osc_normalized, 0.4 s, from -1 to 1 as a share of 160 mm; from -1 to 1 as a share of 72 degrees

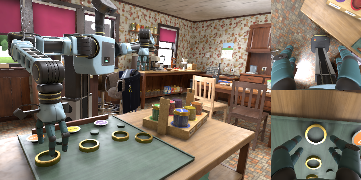R 218 -642 61, 0 1 -100, -87 49 0, 72, tips 19 -44 131, 19 44 131, -19 44 131, -19 -44 131. L 319 101 259, 0 0 -100, 0 -100 0, 112, tips 19 66 131, 19 -66 131, -19 -66 131, -19 66 131. Base. Camera 587 -1066 340, -25 95 -19, 96 27 5

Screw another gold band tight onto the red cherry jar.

[-0.021, -0.034, -0.017, 0.000, 0.000, 0.005, -0.31, 0.000, 0.000, 0.000, 0.000, 0.000, 0.000, 0.000, 0.000, 0.000, 0.000, 0.000, 0.000, 0.000, 0.000, 0.000, 0.000, 0.000, 0.000, -1.00, 0.000, 0.000, 0.000, 0.000, 0.000, 0.000, 0.000, 0.000, 0.000, 0.000, 0.000, 0.000, 0.000, 0.000, 0.000]
